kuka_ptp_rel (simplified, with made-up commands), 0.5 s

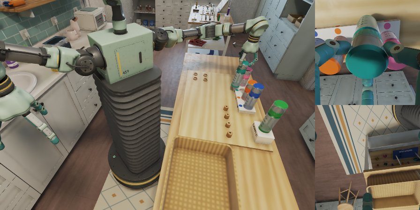R joints 5 117 11 107 -100 119 70, 321 -467 393, 0 0 -100, 0 100 0, 142, tips 0 -82 147, 71 41 147, -71 41 147. L joints 57 82 -36 69 -154 138 85, 358 680 236, 0 -1 -100, -90 43 0, 51, tips 0 33 146, 29 -17 145, -30 -17 146. Torso joints 434. Base. Camera 787 -364 780, -58 45 -68, 61 79 0

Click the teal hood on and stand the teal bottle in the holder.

R: PTP_REL {A1 0.17, A2 0.15, A3 0.03, A4 0.00, A5 0.08, A6 0.18, A7 -0.08}
L: PTP_REL {A1 12.50, A2 -8.31, A3 -11.59, A4 -17.71, A5 0.57, A6 -8.49, A7 -16.16}
L: GRIP(35.9)
SET_torso({t1 -1.2})
